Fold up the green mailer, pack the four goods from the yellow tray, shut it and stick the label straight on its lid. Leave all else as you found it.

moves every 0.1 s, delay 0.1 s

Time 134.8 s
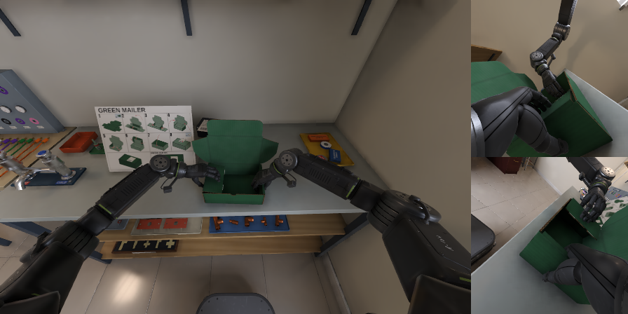C544 R532642347512599500401512506008t513542604i517561604m504564604r490561602l477563591e596585292 L476631348545589507412545488061t513497604i517424605m503423605r490423602l477423591e405598278 E500545

L500503501499502507500l499505501
L500505501499503510500t500495500r500505500l500504500
L500507501498503512500t500495500r500499500l500500499
L500507501498503512500t500495500r500499500l500499499
L500507501498503512500l499498498
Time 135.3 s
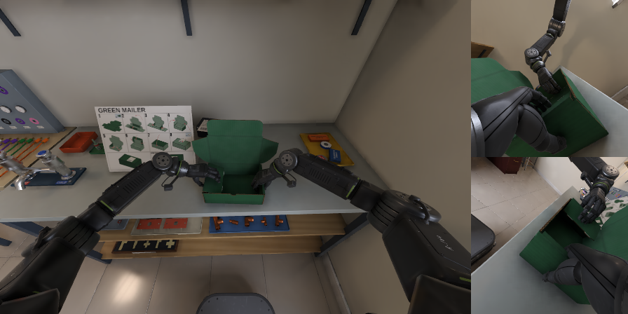C544 R532642347512599500401512506008t513542604i517561604m504564604r490561602l477563591e596585292 L475632348535594505407535490055t513491604i517424605m503424605r490426602l478432593e405595282 E500545

L500507501499504511500t500496500
L500507501499504511500t500496500
L499507501499504510500l500502499
L499507501499504510500t500497500l500505500
L499506501500503509500t500497500l500506500
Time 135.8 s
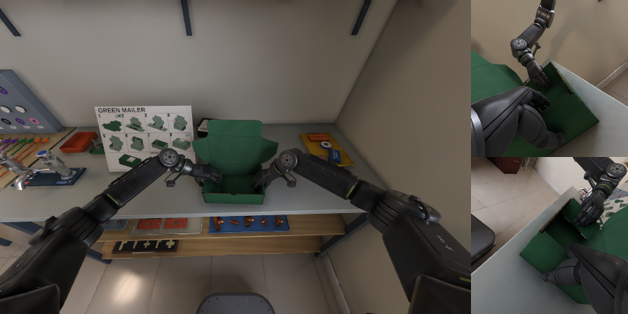C544 R532642347512599500401512506008t513542604i517561604m504564604r490561602l477563591e596585292 L474635349520598501402520495049t513486605i517424605m503424605r490425602l477431591e407593286 E500545

L498505501500503508500l500506500
L498505501500503506500t500497500l500500501
L498505501500503506500l500499500
L498504501500502505500t500497500m500499500
L498503501500501505500
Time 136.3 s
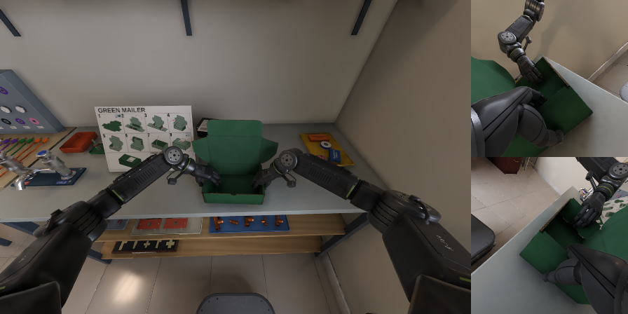C544 R532642347512599500401512506008t513542604i517561604m504564604r490561602l477563591e596585292 L473637349509600501400509500046t513482605i517424605m503424605r490425602l477433592e409591288 E500545

L499502500499500504500t499497500
L499502500499500504500
L499502500500500504500t500497500
L499502501500500504500t500497500
Lt500497500
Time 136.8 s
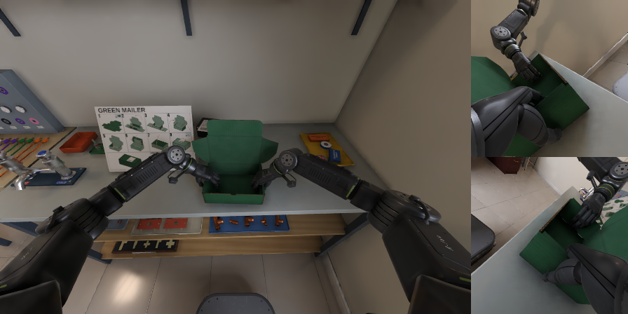C544 R532642347512599500401512506008t513542604i517561604m504564604r490561602l477563591e596585292 L472638349503600501400503500042t513478605i517424605m503423605r490425602l477433591e409590289 E500545

Lt500497500
Lt500497500
L500500500
Lt500498500
hold
Lt500498500
Lt500498500
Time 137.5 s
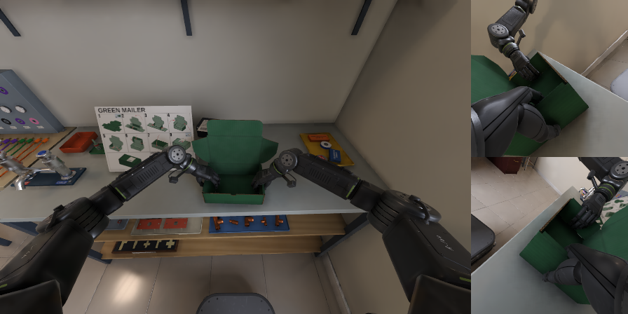C544 R532642347512599500401512506008t513542604i517561604m504564604r490561602l477563591e596585292 L472638349502600501400502500036t513472605i517424605m503423605r490425602l477432591e409590289 E500545

Lt500498500
Lt500497500
Lt501488496i500507500m501504500r500502500l500495501
Lt503475488i500516500m501509500r500504500
Lt505466480i500522498m500512499r500506500
Lt504469481r500506500l500501500
Lt504470482i499519497m500509498r500505500l500501500
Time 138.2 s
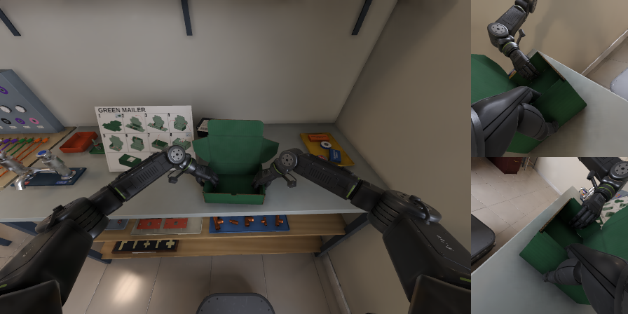C544 R532642347512599500401512506008t513542604i517561604m504564604r490561602l477563591e597585292 L471639349502600501400502500022t513465602i518431606m503430605r490430602l477428592e410590289 E500545

L505499499500500501500t504474486i499516498r500505499
R502509498499500499500 L505500500500500503500t502482492i500511499m500504500
L505501500500500506500t502486494i500507499m500501500r500503500
L505502501500500507500t501488495i500504499m500499500r500501500
L504502501500500508500t501490496i500502499r500499500l500499500
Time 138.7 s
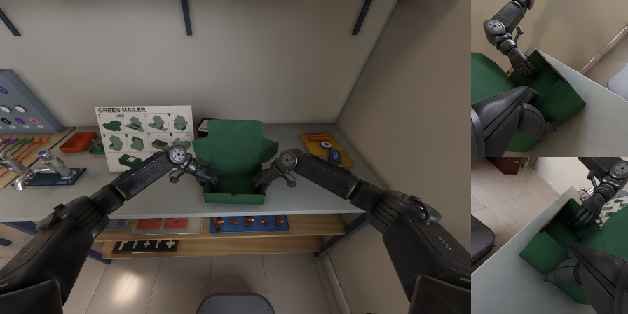C544 R532642347511599500401511506008t513542604i517561604m504564604r490561602l477563591e597585292 L471639349496600500400496500021t513466603i517433605m503432605r490433602l477428592e410589290 E500545

L504503501500500509500t501491497i500501500m500498500
L504504501500500509500t501492497i500501500
Lt500494498i500501500l500499500
hold
Lt500494498i500501500
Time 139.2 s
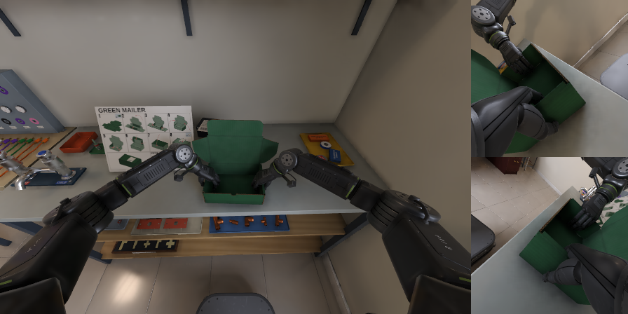C544 R532642347512599500401512506008t513542604i517561604m504564604r490561602l477563591e596585292 L471639350486599501401486500024t514468603i518431605m503430605r490431602l477426592e412588293 E500545

L502502501500500501500l500499500
Lt500493498
Li500501500
L501502500t500484494i499506500m500503500r500501500
Lt502472485i499513498m500506499r500503500l500501500
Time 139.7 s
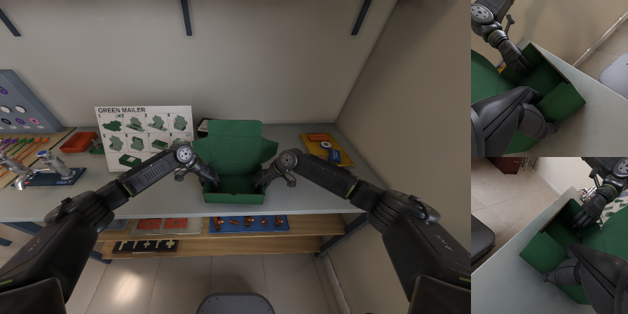C544 R532642347512599500401512506008t513542604i517561604m504564604r490561602l477563591e596585292 L471640350486599501401486500024t514468604i518431605m503430605r490431602l477426592e412588293 E500545

L501502500500500499500t503468482i499517498m500508499r500504500
L502501500500500497500t504469482i500517497m500509499r500504500
L503500500500500496500i500517497r500504500
L503500500500500495500r500505500
L503500500500500495500m500507498
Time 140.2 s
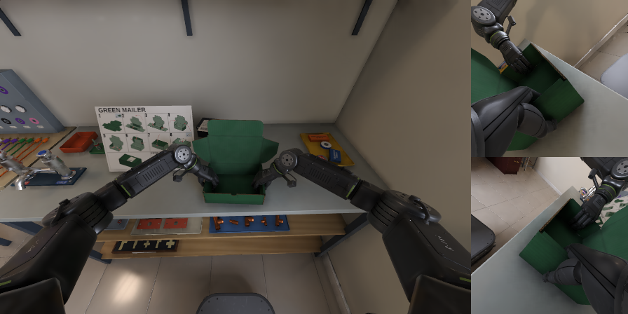C544 R532642347512599500401512506008t513541604i517561604m504564604r490561602l477563591e597585292 L471640350489599501401489500016t513463602i517435605m503434605r490434602l478430593e411589292 E500545

L502500500500500495500
L502500500500500496500
hold
Lt503473484
hold
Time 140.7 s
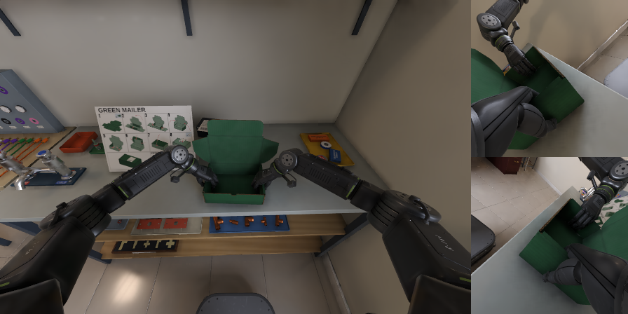C544 R532642347512599500401512506008t513541604i517561604m504564604r490561602l477563591e597585292 L470640350494600500400494500014t513462602i517436605m503435605r489435602l478429593e411589291 E500545

hold
L503500500
L502500500
L500500500
L499499500t503475485r501504499
L499499500t503476486m501507498r501505499
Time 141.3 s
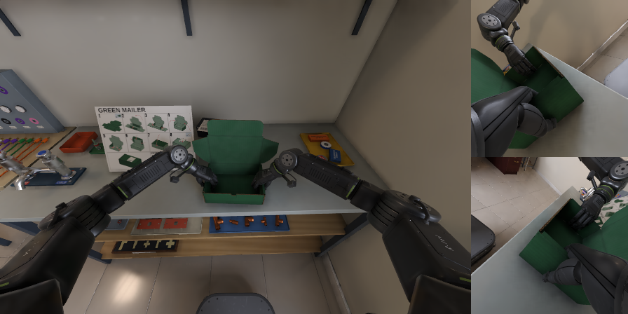C544 R532642347512599500401512506008t513542604i517561604m504564604r490561602l477563591e596585292 L470640350494600500400494500012t513460602i517436605m503435605r490434602l478429593e410589290 E500545

L499499500t503476486i500518495m501509497r501506499
Lt503477487
hold
Lt502478488i499518495m500509498r500506498
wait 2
Lt503477487i499519495m500510497
hold
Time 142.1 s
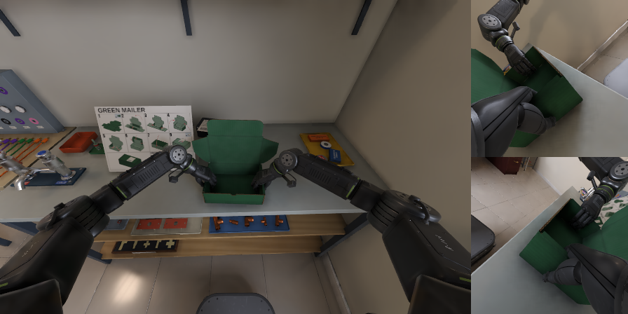C544 R532642347511599500401511506008t513542604i517561604m504564604r490561602l477563591e596585292 L469640350494600500400494500010t513458602i517436605m503435605r490435602l478428593e410589290 E500545

hold
L500502501t502483491i500515496m500509497r500505499
L499505501t501488494i500513497m500507498r500504499l499498499
L499507501t501490496i500511498m501506499
L499509501t500491496i500509498r500503500
L499510501t500492497i500508499m500504499
L499511501t501492497i500506499l499496499
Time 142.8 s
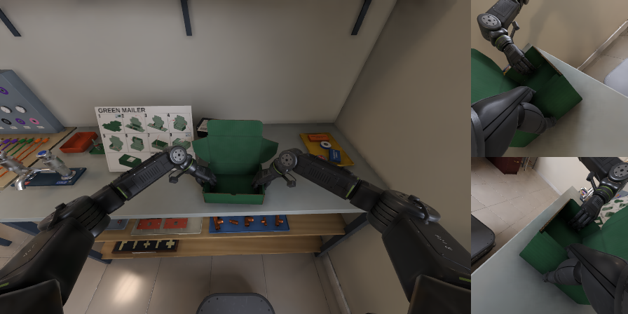C544 R532642347512599500401512506008t513542604i517561604m504564604r490561602l477563591e596585292 L469641350495600501400495500009t513459603i517438604m504437604r490437601l477429593e410590290 E500545

L499512501t501493497i500504500m500501500
L498513500t501492497i500505500m500502500l500497499
L498513500t501488495m500501501
hold
Lr500501500
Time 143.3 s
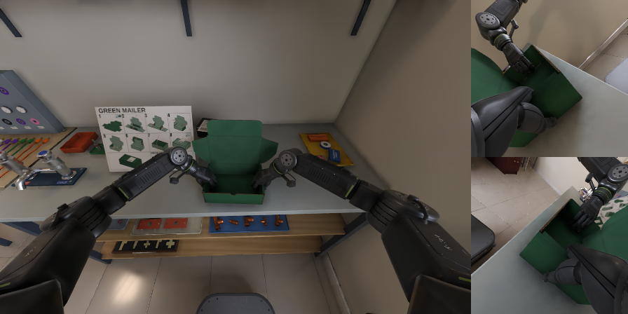C544 R531642348512599500401512506008t513542604i517561604m504564604r490561602l477563591e595585293 L469642351494600502400494500008t513460603i517440605m504438604r490438602l477425592e410590291 E500545

Ll500501500
Li500503499
hold
L498513500t502482491i500507498m500503499r500502500l500501500
L497515500t503479488i500509498m500504499
Lt503477488i500510498m500504499r500502500l500501500
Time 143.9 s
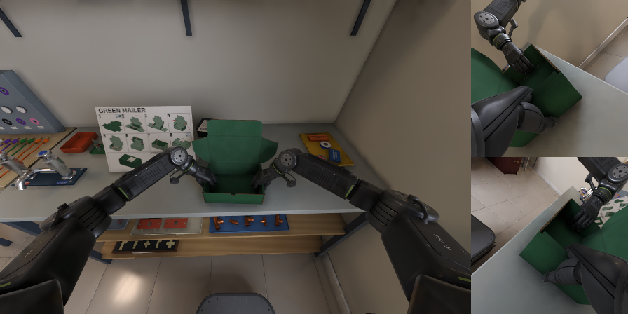C544 R531642348512599500401512506008t513542604i517561604m504564604r490561602l477563591e595585293 L469642351494600502400494500006t513459603i518442604m504440604r490440602l477427592e410590291 E500545

L497515500r500502500l500501500
Lr500502500
Ll501501500
Lr500503500
hold
Ll500501500
Lr500503499
hold
Ll501501500
Lt502480490i499506499
L496516499t501484492i499504499m500501500r500502500
L496517499t501486494i500503499m500499500r500501500
Lt501488495i500502500
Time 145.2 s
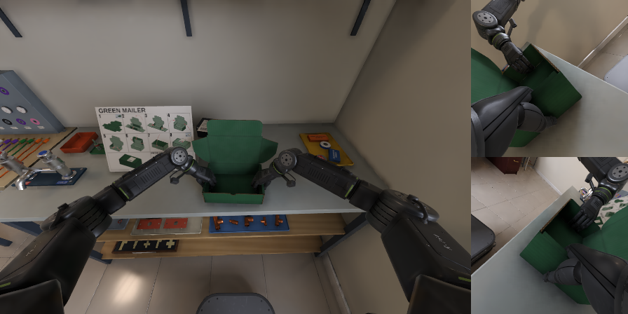C544 R531642348512599500401512506008t513542604i517561604m504564604r490561602l477563591e595585293 L469642351493600503400493501005t513459603i517442604m504440604r490441602l477431592e410590291 E500545

Rt501512495i501496500m500498500l500499500 Lt501490496i500501500
Lt501491496m500499500
Li499500500l500499500
Lt500492497
Li500499500
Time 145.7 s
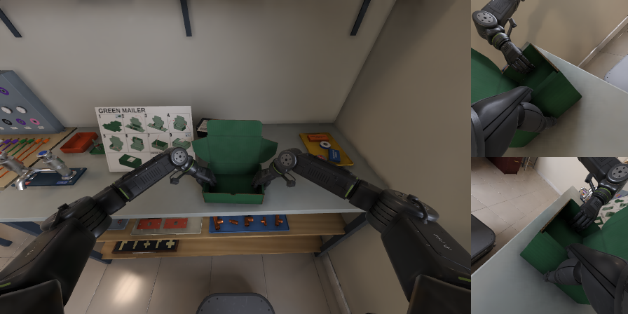C544 R531642348512599500401512506006t512543604i517561604m504563604r490561602l477562591e595585293 L469643351494600503400494501007t513460604i517442604m504439604r490441602l476430592e410590291 E500545

hold
Lt501492497
hold
Li500499501m500499501
hold
Lt502483493i500504500m500502500r500502500
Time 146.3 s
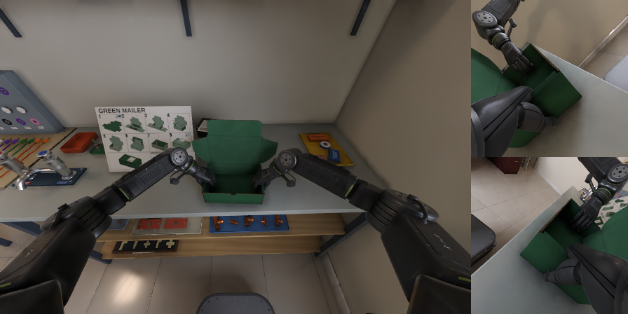C544 R531642348512599500401512506006t512543604i517561604m504563604r490561602l477562591e595585293 L469643351494600503400494501007t513460604i517442604m504439605r490441602l476430592e410590291 E500545

Lt504472484i500510498m500505499r500504499l501501500
Lt505466477i500515496m500508498r500505499
Lt505466477m500506498
Lt505464477i499515495m500507498l501501500
hold
Lm500506498
hold
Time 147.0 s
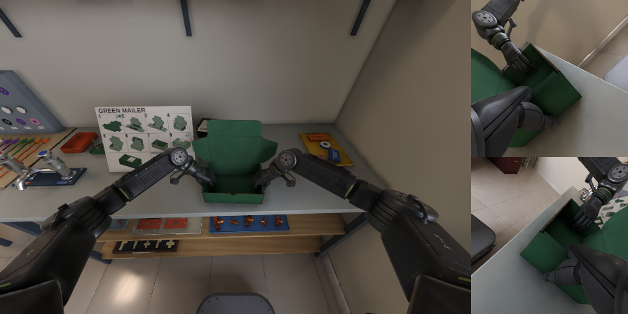C544 R531642348512599500401512506006t512543604i517561604m504563604r490561602l477562591e595585293 L469643351493600503400493501004t513459604i517443604m503442604r489442602l477432592e410590291 E500545

hold
L496516500t504470483i500511497m500504499r500504499
L496517500t503477488i500507498m500502499r500503499
Lt502481491i500505499m500501499r500502500l500499500
Lt502484493i500503500m501500500
Lt501487494i500502500
Lt501488495i500501500m500499500l501499500
Lt501489496
L495517499t501490497i500499501l501499500
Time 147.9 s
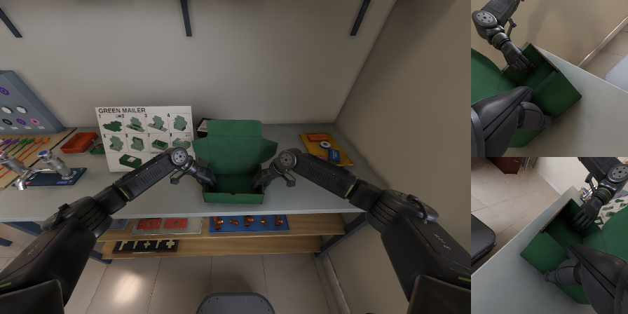C544 R531642348512599500401512506006t512543604i517561604m504563604r490561602l477562591e595585294 L469643351494600503400494501005t513460604i518443604m504441604r489442602l476431592e410590291 E500545

Lt501491497m500499501l501499500
hold
Ll501499500
Lt500491497i500498501l500498500
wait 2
L495514499t502482493i500503500m500501500r500502499
L495510499t504470484i500509498m500505499r500504499l501500500
L495507500t506462476i499515496m500508498r501505499e499498500
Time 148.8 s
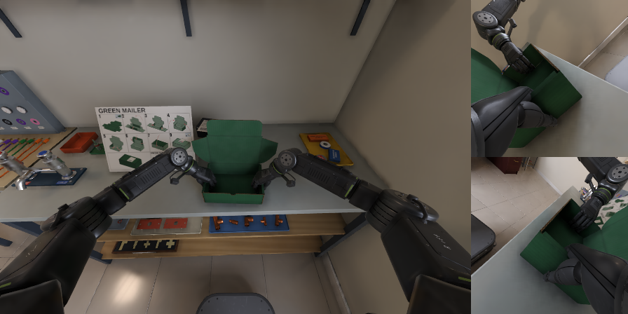C544 R531642348512599500401512506006t512543604i517561604m504563604r490561602l477562591e595585293 L469643351494600503400494501005t513460605i518443604m503441604r489442602l476428592e410590291 E500545

L495504500
Lt506463475i500517494m500509497
L496504500i500518494
hold
hold
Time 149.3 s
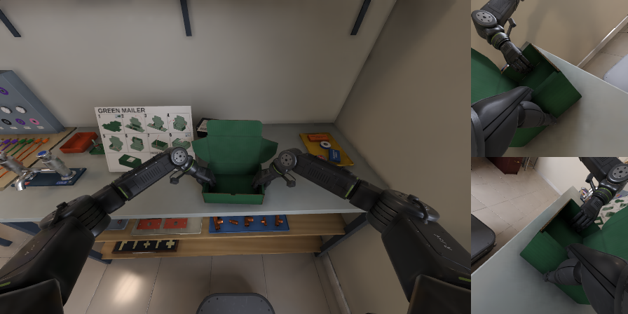C544 R531642347512599500401512506006t513543604i518561604m504562604r490561602l477562591e595585293 L469643351493600502400493501004t513458604i518443605m503442604r490441602l476428592e410589291 E500545

L496507499t505469482i499514496m501507498
L496509499t504474486i499511497m501505498r500504499
L496512499t503478489i499509498m500504499
L496514500t503480491i500507498m500503499r500503499l501499500
L496516500t502482492i500506499
L495517500t502483493i500505500m500502500
L495517499t502483493i500504500r500502500l500499500
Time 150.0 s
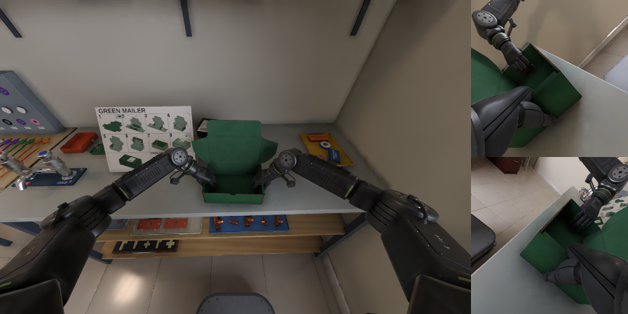C544 R531643348512599500401512506006t512543604i518561604m504562604r490561602l477562591e595586293 L469643351494600503400494501005t513460605i518443604m504442604r490442602l477427592e410590291 E500545

Lt502484494
Li500503500m500501500l500499500
Lt501485494l501499500
hold
hold
L496515499497499496500t501487495i500501500
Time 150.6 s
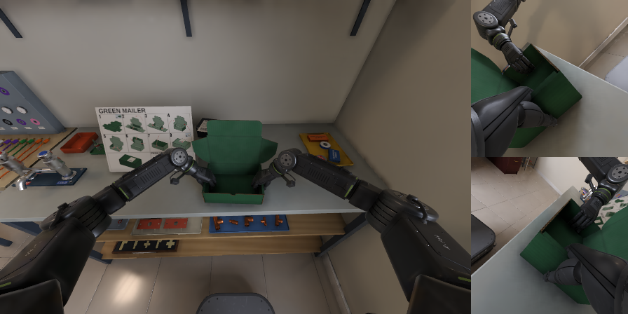C544 R531642348512599500401512506006t512543604i518561604m504562604r490561602l477562591e595586294 L469643351494600503400494501005t513461605i518444604m503442605r490442602l477426592e410590291 E500545

L496512499497499492500m500499500
L497509499497500489500t501488496
L497507500498499488500
L496508500498499490500t501487495i499500500
L495511500r500501500
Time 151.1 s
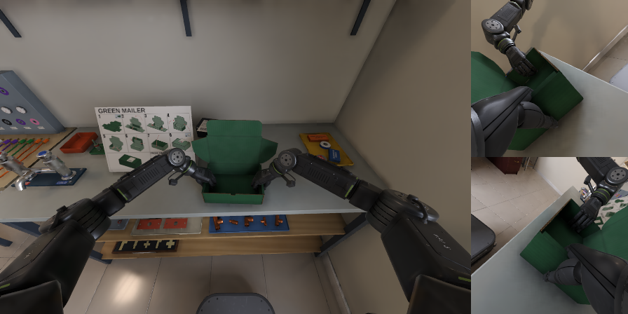C544 R531642348512599500401512506006t512543604i518561604m504562604r490561602l477562591e595585293 L470643351504600502400504501009t512464606i518444604m503441605r490444602l477426592e409592289 E500545

L495514499t501486495l500498500
L494516499
L494517499r500501500
hold
Ll500501500
